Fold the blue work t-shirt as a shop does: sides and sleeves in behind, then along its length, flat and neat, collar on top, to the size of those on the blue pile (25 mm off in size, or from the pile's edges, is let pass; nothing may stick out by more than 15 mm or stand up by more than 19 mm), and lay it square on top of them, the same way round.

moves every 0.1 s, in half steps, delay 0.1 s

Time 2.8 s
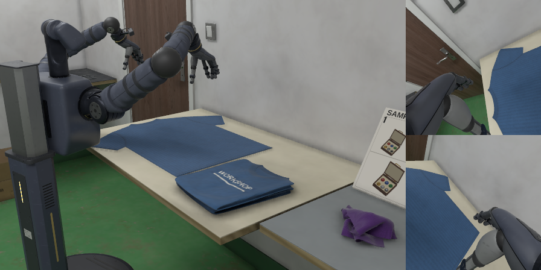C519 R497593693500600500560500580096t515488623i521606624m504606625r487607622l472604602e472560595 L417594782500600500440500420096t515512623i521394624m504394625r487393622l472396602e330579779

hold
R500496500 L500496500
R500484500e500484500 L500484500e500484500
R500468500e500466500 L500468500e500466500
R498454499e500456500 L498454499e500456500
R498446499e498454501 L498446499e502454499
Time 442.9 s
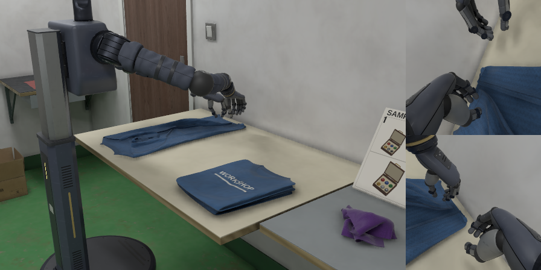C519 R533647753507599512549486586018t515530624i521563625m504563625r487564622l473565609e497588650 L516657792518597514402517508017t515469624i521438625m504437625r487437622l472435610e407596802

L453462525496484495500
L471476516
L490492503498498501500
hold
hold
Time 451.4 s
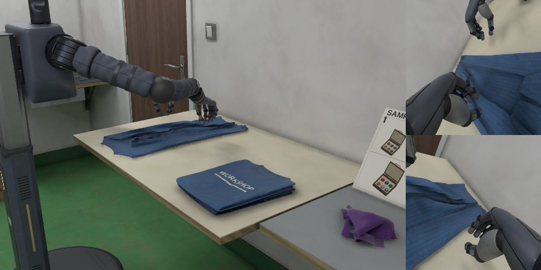C519 R499647729507599512549486586018t515530624i521563625m504563625r487564622l473565609e464589626 L452648766508599507401508508016t515469624i521438625m504437625r487437622l472435610e351589796

R500486500e500486500 L500486500e500486500
R500472500e500470500 L501472502e500470500
R500460500e500460500 L500460500e500460500
R500450500e502456499 L498450499e501456502
R500450500e502458499 L499450498e501458502
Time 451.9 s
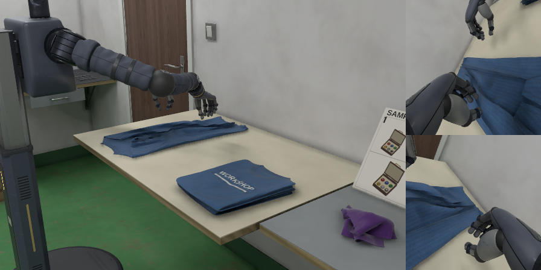C519 R499638729507599512549486586018t515530624i521563625m504563625r487564622l473565609e464580626 L452639766508599507401508508016t515469624i521438625m504437625r487437622l472435610e351581796

R499460498e499462498 L500460500e500462500
R500462500e499462498 L500462500e500462500
R500464500e500462500 L500464500e500462500
R500464500e500462500 L500464500e500462500
R500462500e500462500 L498462501e500462500
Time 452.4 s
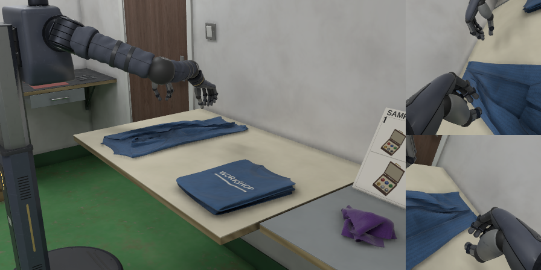C519 R499627729507599512549486586018t515530624i521563625m504563625r487564622l473565609e464570625 L452628766508599507401508508016t515469624i521438625m504437625r487437622l472435610e351570796

R500462500e500462500 L500462500e500462500
R498464501e500464500 L500464500e499464498
R500462500e500462500 L500464500e499464498
R500462500e500462500 L500462500e500462500
R500464500e500464500 L500464500e500462500
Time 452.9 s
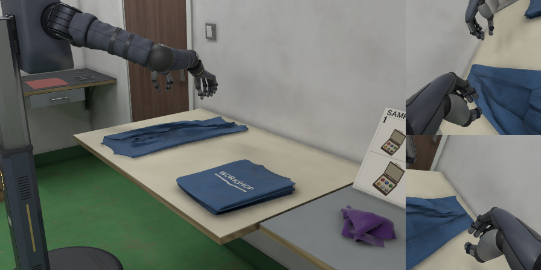C519 R499616729507599512549486586018t515530624i521563625m504563625r487564622l473565609e464559626 L452618766508599507401508507016t515469624i521438625m504437625r487437622l472435610e351559796

R499474498e498468501 L499474498e499468498
R500488500e498480501 L500488500e499482496
Le499496498
L500500500
hold
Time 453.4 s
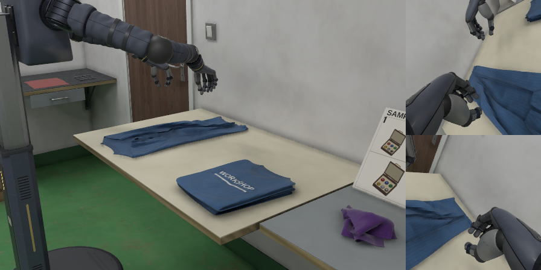C519 R499613729507599512549486586018t515530624i521563625m504563625r487564622l473565609e464555626 L452614766508599507401508508016t515469624i521438625m504437625r487437622l472435610e351555796

hold
R488504495500502500500t500496500i500503500m500503500r500503500l500504500 L491504498500496500500t500503500i500497500m500497500r500497500l500497500
R477512492t500492500i500508500m500508500r500508500l500508500 L484510496500494500500t500510500i500490500m500490500r500491500l500491500
R471516491498504501500 L478516496498492501500r500490500l500491500
R468520490497506503500 L476520496498492501500l500493500
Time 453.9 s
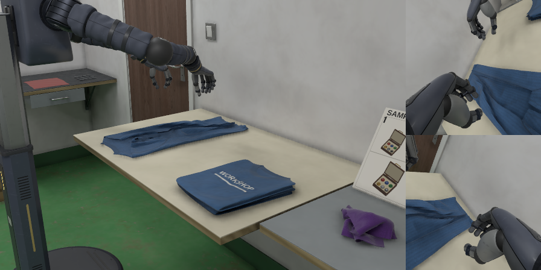C519 R495615728507599511550487585030t515524624i521569625m504570625r487570622l473572609e463556624 L449617765508599506400508503031t514476624i521430625m504430625r487430622l472428610e348557796

R466522489 L474522497499490502500
R461524488498504501500 L474522495499488502500
R459526486498506501500 L472524495498488501500
R456528485497508503500 L469526494498488501500
R455528485497506503500 L465528495499488502500
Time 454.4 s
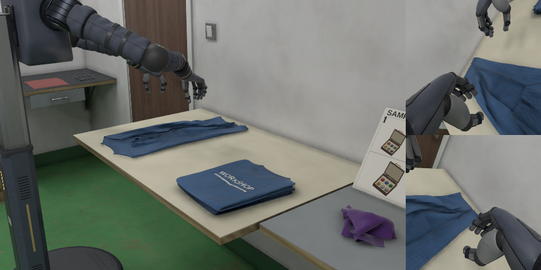C519 R485623724506599509556490583034t515523624i521571625m504571625r487572622l473573609e460562621 L441623764506600505400506492036t514479624i521428625m504428625r487427622l472425610e343562795

R453530486497506503500 L465530493499488502500
R452532484497506503500 L465530495496486501500
R451530487497506503500 L465530493496486501500e478516496
R452530484497508503500 L465530493499486502500
R452532484496508501500e486518494 L465530493499486502500
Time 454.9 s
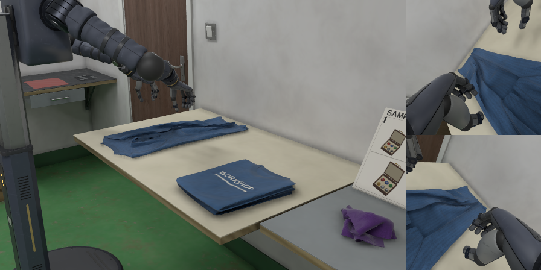C519 R471631720503600506561493579034t515523624i521571625m504571625r487572622l473573609e456568618 L431632762504600504402504480036t514479624i521428625m504428625r487427622l472425610e336568794

R452532484496506501500 L467528492499486502500
R453530486497506503500 L465528495499486502500
R455528485497506503500 L467528494496488501500
R457526487499506502500 L467528494496488501500
R459526486499506502500 L469526494499488502500
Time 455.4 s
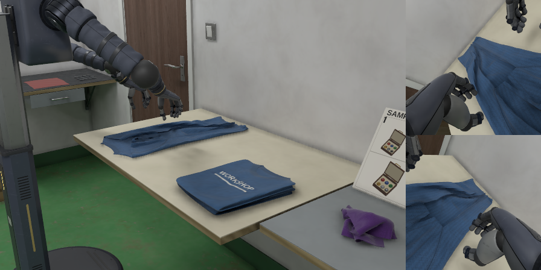C519 R459639716502600503566497575034t515523624i521571625m504571625r487572622l473573609e451574617 L422640760502600501406502467036t514479624i521428625m504428625r487427622l472425610e329573791

R461526488496506501500 L474524495499488502500
R464524489496504501500 L476522496498490501500
R468522488499504502500 L476522496498492501500
R471518491499504502500 L478518496500492500500
R475514492498504501500 L482514497501494502500
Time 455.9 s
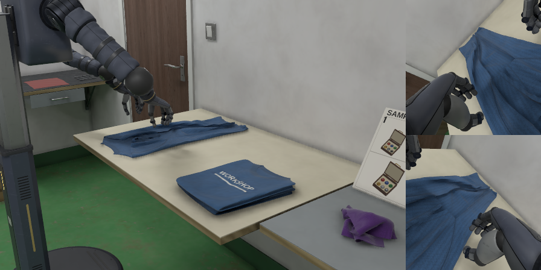C519 R449646712500600501569499572034t515523624i521571625m504571625r487572622l473573609e446579616 L415646759501600500409501458036t514479624i521428625m504428625r487427622l472425610e325576789

R484508496 L489508499501496502500
hold
R502502499
hold
L501500496t501503500i500497500m500497500r500497500l500497500
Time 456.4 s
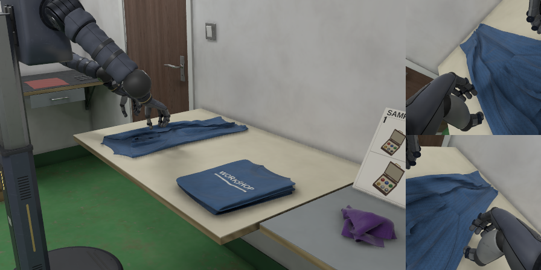C519 R447647712500600500570500571034t515523624i521571625m504571625r487572622l473573609e445581616 L414647759500600501410500457036t514479624i521428625m504428625r487427622l472425610e324577788

R503498495e508492498 L503500482
R506498490500498500500 L508502467500498500500e518512491
R507498488 L509502458t500501500
R506500486 L511502456500496500500
R508500483500498500500 L510506454
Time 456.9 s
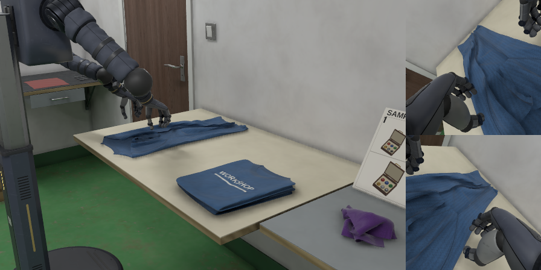C519 R449647709500600500569500572034t515523624i521571625m504571625r487572622l473573609e446579614 L416647750500600501411500455042t515482624i521425625m504425625r487424622l472423610e328581785

R507498481 L510508454500496500500
R509498481500498500500 L509508456499496498500
R511500480500498500500 L509510458499496498500
R511500480500498500500 L508512462500496500500
R511498478500498500500 L507514465500496500500e520516476
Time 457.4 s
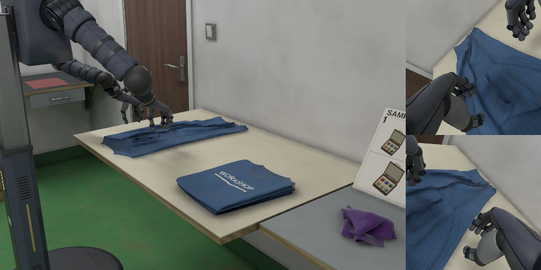C519 R451647704500600500568500573034t515523624i521571625m504571625r487572622l473573609e447576609 L418650739501600500412501452042t515482624i521425625m504425625r487424622l472423610e334587776

R511498478500498500500 L506516469500496500500e519514478
R513500478500498500500 L505518474500496500500e515514477
R511500480500496500500 L502518479500496500500
R511498478 L503520482500494500500
R511498478500498500500 L503522487
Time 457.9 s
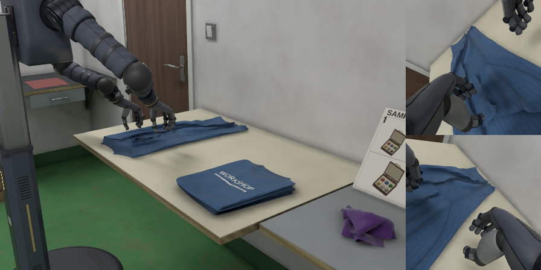C519 R455646698500600500566500575034t515523624i521571625m504571625r487572622l473573609e448572603 L420655732501600500415501448042t515482624i521425625m504425625r487424622l472423610e337591770

R511498478500498500500 L501522489499496498500
R511500480 L500524494499496498500
R511500480500498500500 L501524496500496500500
R509500481 L501524498500496500500
R509500481498498501500 L501522498500496500500
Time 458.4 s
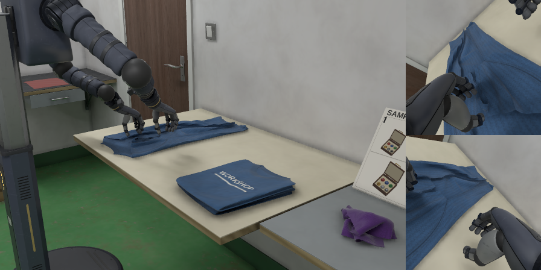C519 R458646692500600500565500576034t515523624i521571625m504571625r487572622l473573609e448568598 L420662730501600500417501445042t515482624i521425625m504425625r487424622l472423610e338594766

R508500483 L499522498500496500500
R508498485500498500500 L499520498
R507498488 L500518500500498500500
R506500490 L500516500
R502500493 L500508500499498498500
